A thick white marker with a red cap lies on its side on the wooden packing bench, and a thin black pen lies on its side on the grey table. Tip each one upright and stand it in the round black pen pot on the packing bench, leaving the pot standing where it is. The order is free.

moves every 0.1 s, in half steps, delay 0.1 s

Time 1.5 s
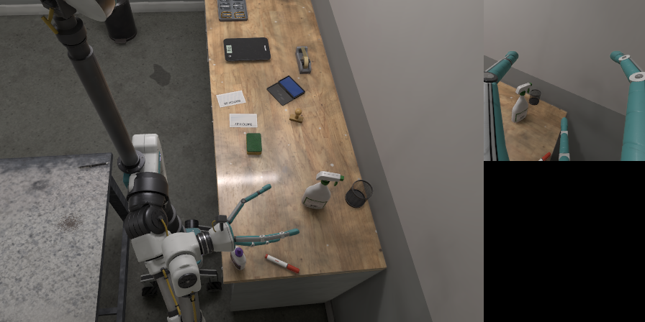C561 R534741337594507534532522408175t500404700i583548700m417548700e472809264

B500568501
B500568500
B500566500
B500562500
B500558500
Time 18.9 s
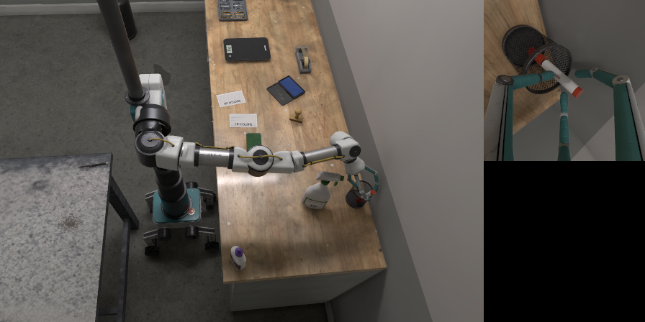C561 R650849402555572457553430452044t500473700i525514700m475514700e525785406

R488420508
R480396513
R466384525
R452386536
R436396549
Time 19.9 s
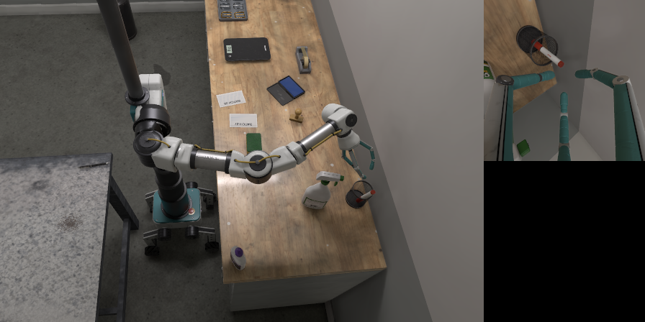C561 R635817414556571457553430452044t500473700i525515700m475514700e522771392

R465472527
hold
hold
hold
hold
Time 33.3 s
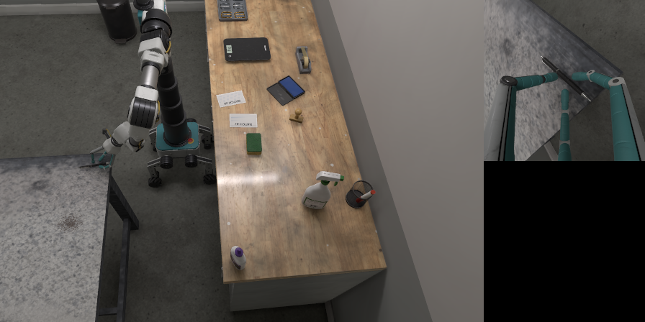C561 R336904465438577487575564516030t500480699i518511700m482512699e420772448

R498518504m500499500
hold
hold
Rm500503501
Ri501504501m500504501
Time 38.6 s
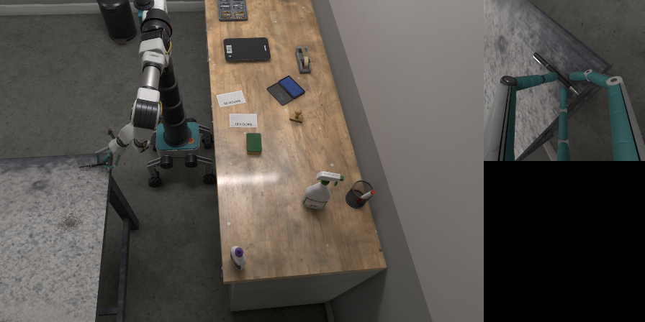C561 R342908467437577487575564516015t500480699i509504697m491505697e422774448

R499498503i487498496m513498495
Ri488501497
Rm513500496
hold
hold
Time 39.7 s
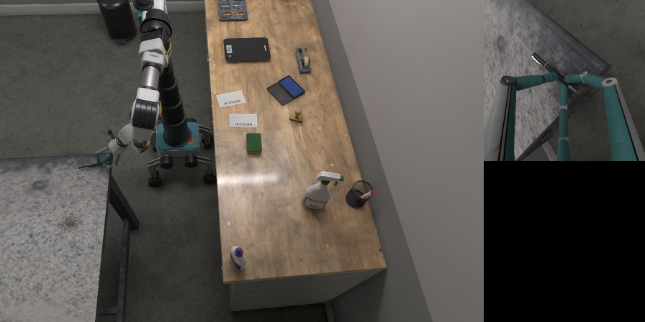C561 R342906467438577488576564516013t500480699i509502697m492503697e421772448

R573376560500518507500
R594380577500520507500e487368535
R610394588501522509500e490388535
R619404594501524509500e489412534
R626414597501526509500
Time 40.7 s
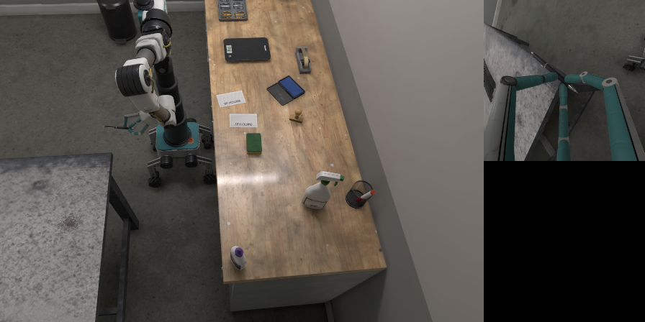C561 R381869498430571507571571496013t500480699i509502697m492503697e417737457

R639444596510528501500
R638444594512528500500
R640446593513528498500
R641448592515528497500
R642450589516528495500
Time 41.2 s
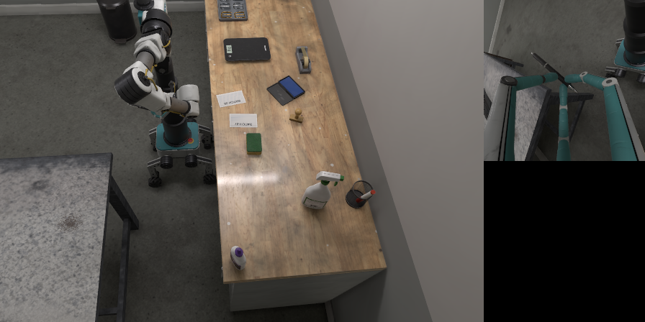C561 R412856520433569526568572486013t500480699i509502697m492503697e417746453

R643450588516530492500
R644450585517530489500
R644450585517530486500
R645450582518528484500
R645452580517528479500
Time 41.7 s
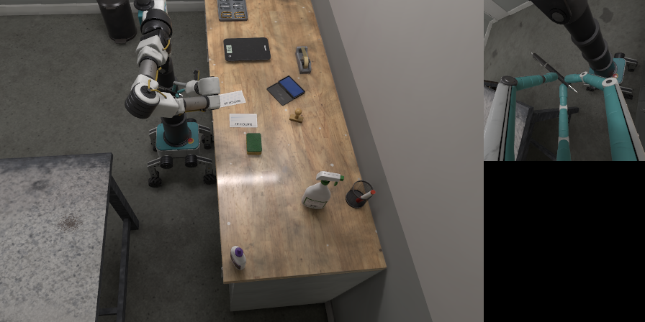C561 R439848536443569544569570481013t500480699i509502697m492503697e422758450

R646452577515528476500
R646452574516528473500
R648450573514528470500
R649450570514528467500
R651450566509526463500
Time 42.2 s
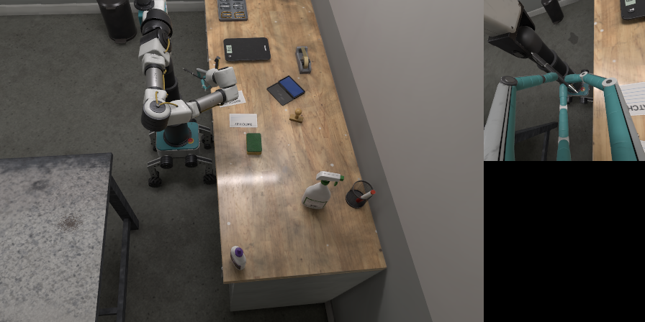C561 R470839552464571560576560474013t500480699i509502697m492503697e432776448

R650448565507526460500
R651448559503524457500
R653446555499522455500e582560530
R655446551494520454500
R655446547490520452500
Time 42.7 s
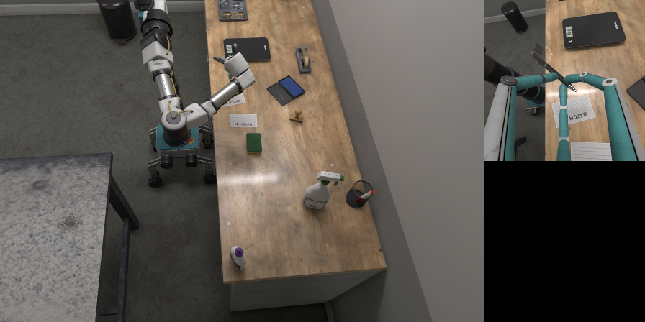C561 R506828565497574567585537462013t500480699i509502697m492503697e452796455

R655444544485518452500
R656444537481516453500
R658442530475514454500
R660444525469510456500
R661442519464508456500
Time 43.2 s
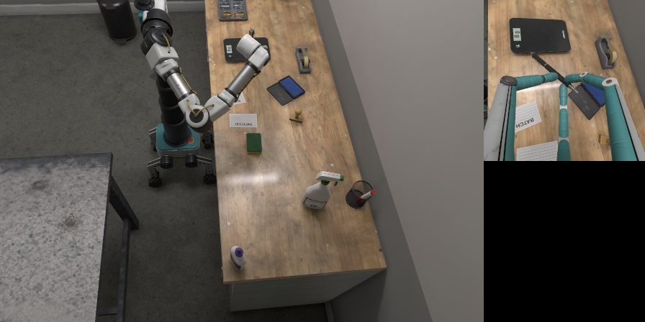C561 R537819571525577558587508452013t500480699i509502697m492503697e471800465

R661442512459506460500
R661442505456502462500
R663442496453500464500
R662444488449496469500
R661446479446494473500
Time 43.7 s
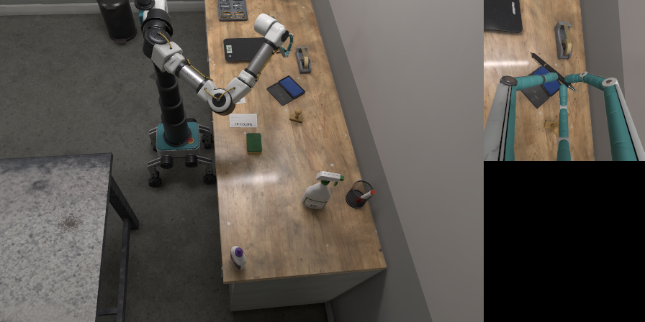C561 R572809571548580536583472452013t500480699i509502697m492503697e492793482

R659448470444490477500
R660452463444488480500
R659456454442484481500
R659462447441482483500
R655470437441480486500
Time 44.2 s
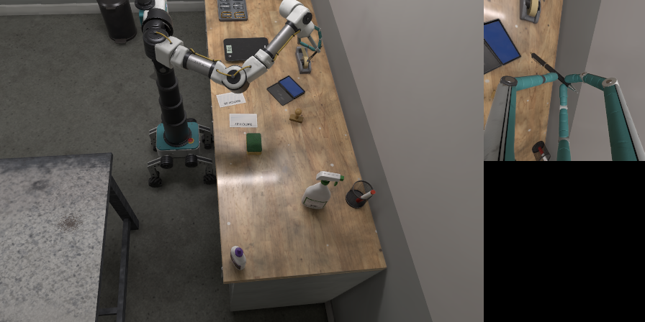C561 R606799564559580510579445474013t500480699i509502697m492503697e505778500

R649482431442478488500
R633502430447480489500
R610520435455482489500
R577536450467488493500
R546540465478492495500
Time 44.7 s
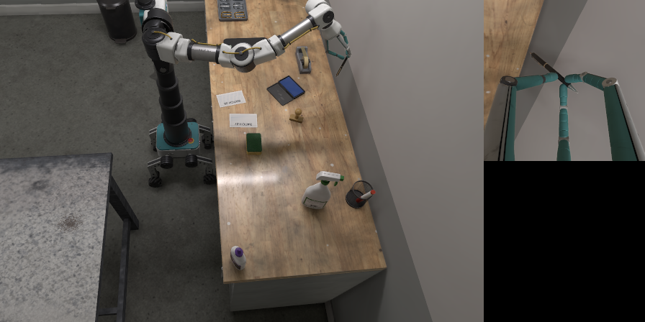C561 R635796550565575490576436507013t500480699i509502697m492503697e512767517

R521532481
hold
hold
R496500501499500498500
hold
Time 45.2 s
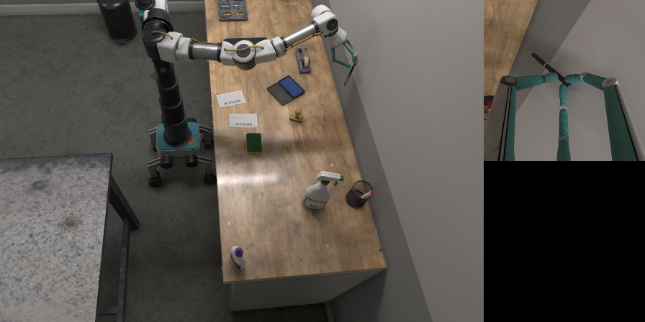C561 R642801545567573485575435516013t500480699i509502697m492503697e513769521

hold
hold
B500499500
B500494500
B500486500
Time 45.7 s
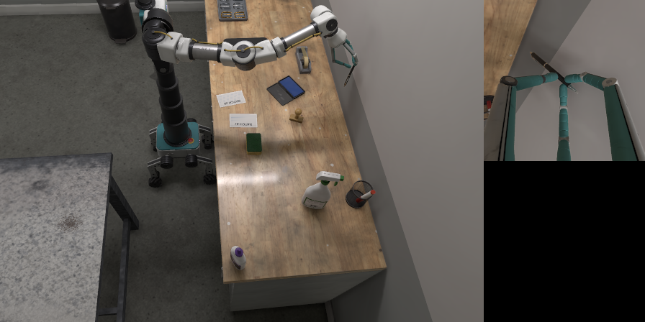C561 R642801545567573484574435516013t500480699i509502697m492503697e513769519

B500477500
B499470500
B499463500
B499457501
B500452501
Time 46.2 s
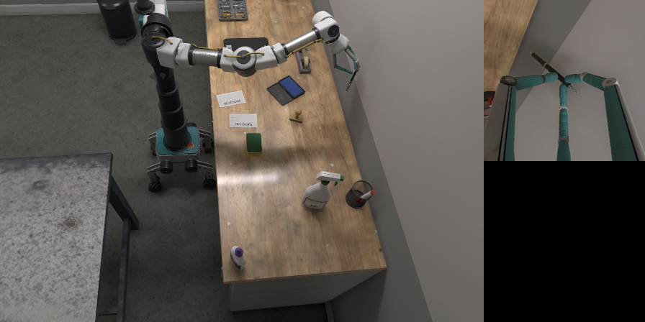C561 R642801530567573484574435516013t500480699i509502697m492503697e514769502

B499447500
B499443500
B499439500
B499436500
B499433500
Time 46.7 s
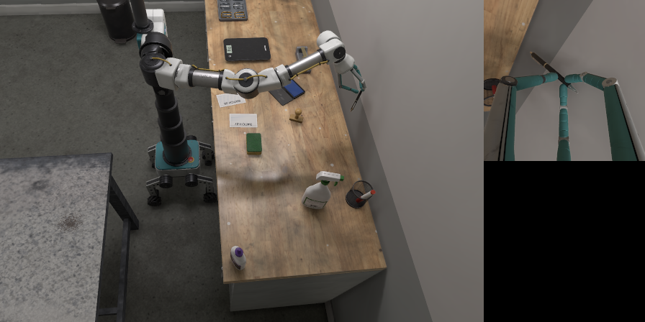C561 R644801500567573484574435516013t500480699i509502697m492503697e516769471

B499432501
B499431501
B499432500
B499433500
B499436500
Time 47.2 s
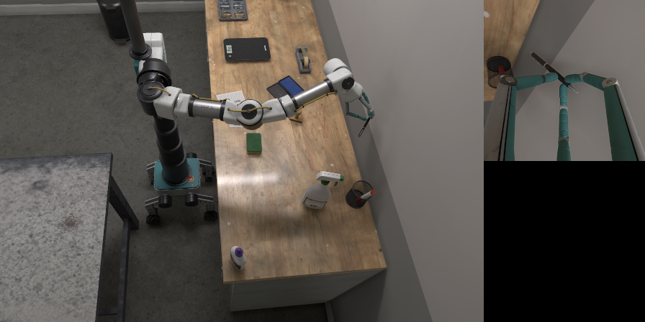C561 R647802467567573485574435516013t500480699i509502697m492503697e517769442

B499439500
B500442500
B500446501
B499452501
B499458500
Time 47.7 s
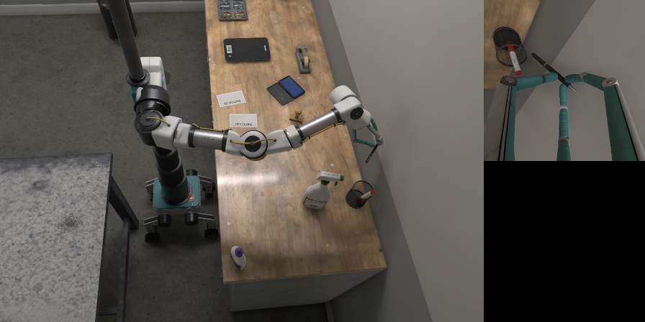C561 R649801435567573485574435516013t500480699i509502697m492503697e520769411

B499464500
B500471500
B500478500
B500485500
hold
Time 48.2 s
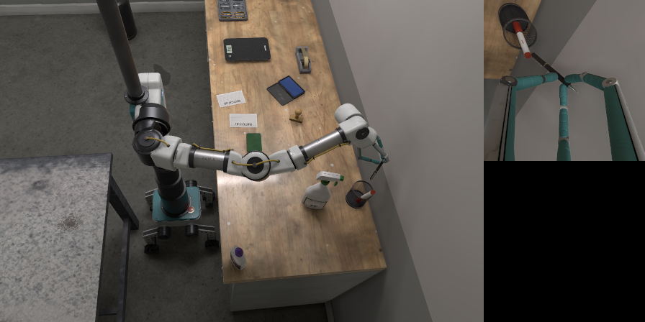C561 R650802416567573485574435516013t500480699i509502697m492503697e521769392

hold
hold
hold
hold
hold
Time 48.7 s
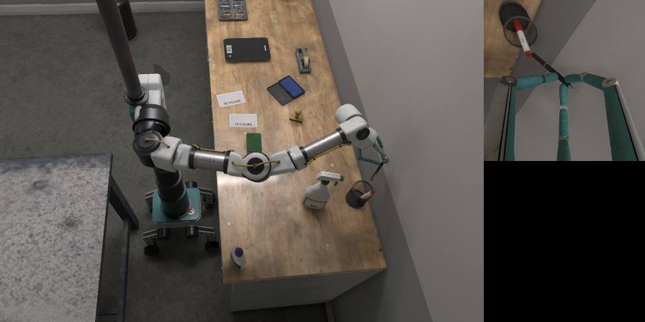C561 R650801417567573485574435517013t500480699i509502697m492503697e521769391

hold
hold
hold
hold
R493520507
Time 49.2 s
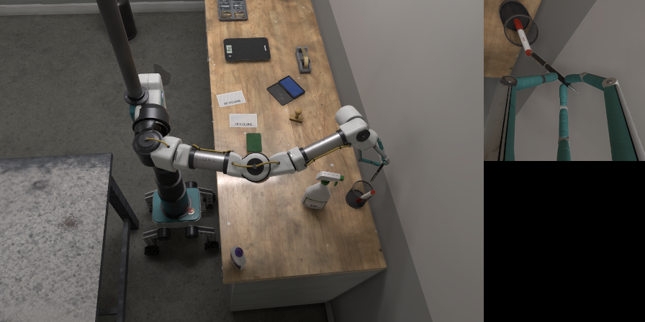C561 R650801415567573485574435516013t500480699i509502697m492503697e521769391

R490544511
R490578511498500501500
R493598512498500504500
R497612509496500505500
R499618510
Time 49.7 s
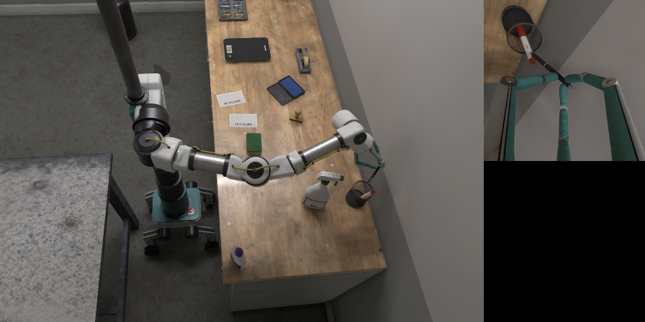C561 R649812417567573484575436517013t500480699i509502697m492503697e521774389

R498620508
R498618504498500501500
R497606502
R495590503
R495570503
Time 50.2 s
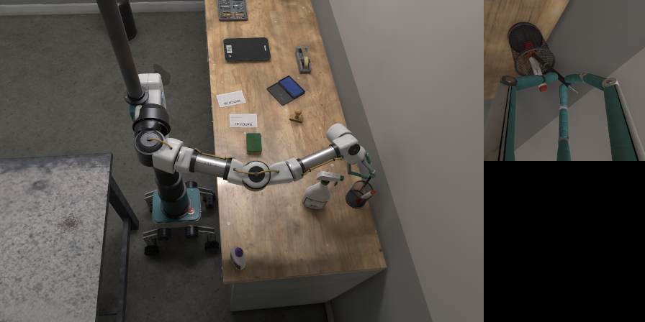C561 R650838417565574483576437518013t500480699i509502697m492503697e521786390

R495552503
R497536502
R497524502
hold
hold
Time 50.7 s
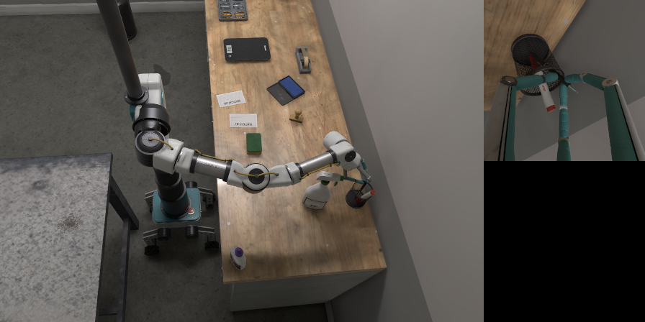C561 R650847418565574483576437518013t500480699i509502697m492503697e521789391

hold
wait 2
R496498500
R492498498
hold
hold
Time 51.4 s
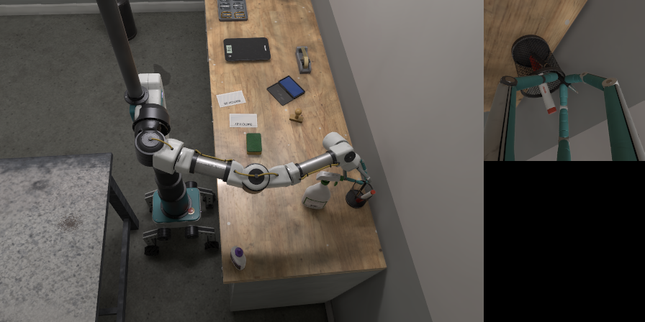C561 R649848417565574483576437518013t500480699i509503697m492503697e521790390

hold
hold
Ri513507500m487507500
Ri510506498m490506498
R497496502i509505497m491505497
Ri509506501m491505501
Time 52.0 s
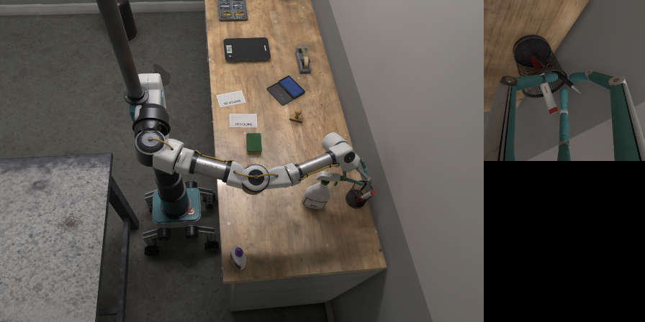C561 R649848417565574483576437518027t500480699i517509696m483509695e521790390

Ri505504503m495503503
Ri502502504m498502504
Rm501500503
hold
Ri499500501m501500501
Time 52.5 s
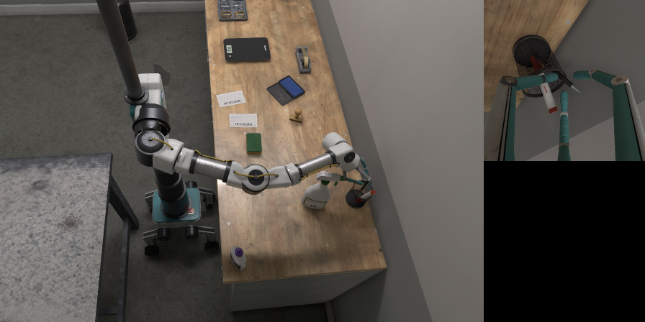C561 R649848417565574483576437518034t500480699i522512699m478512699e521790390

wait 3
R495476508
R495452518
R488418529
R477394539e506460506
R456384545e499460487
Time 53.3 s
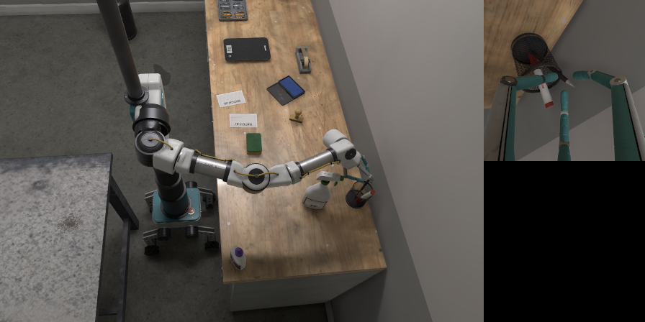C561 R648840420565574483576437518034t500480699i521512700m479512700e521786390

R437386546e494462473
R420400542e489468462
R413414535
R420434530
R434448523
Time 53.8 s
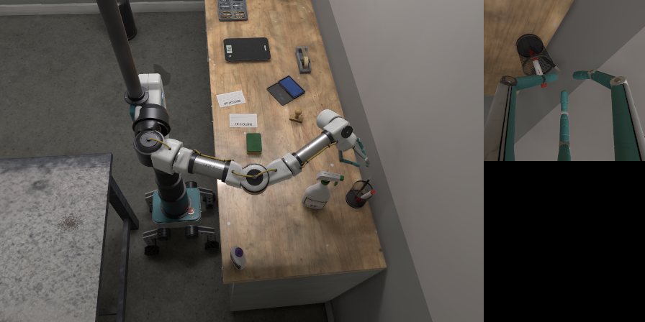C561 R636820428566574483576437518034t500480699i521512700m479512700e519779383

R456470517
hold
hold
hold
R497496502
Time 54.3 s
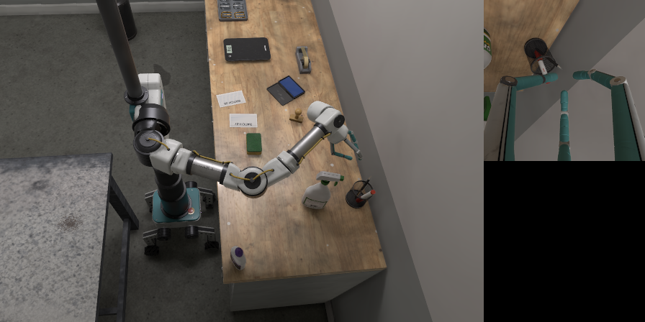C561 R629816430565574483576437518034t500480699i521512700m479512700e519777381

hold
hold
hold
R498496504
hold
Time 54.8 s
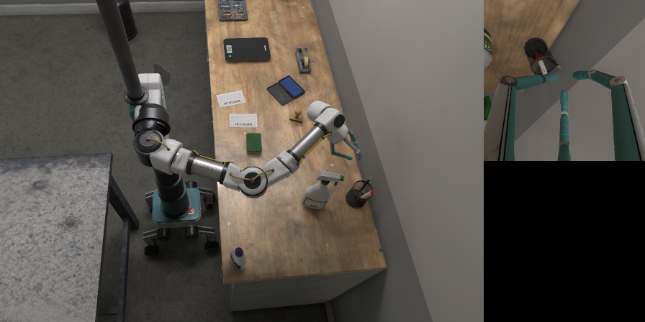C561 R629815430565574483576437518034t500480699i521512700m479512700e519777381

hold
hold
hold
hold
hold
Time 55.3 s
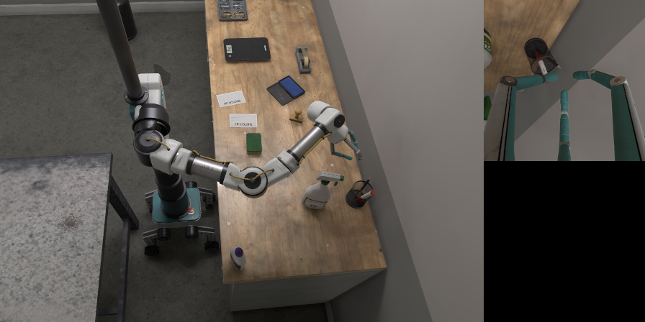C561 R629815430565574483576437518034t500480699i521512700m479512700e519777381

done
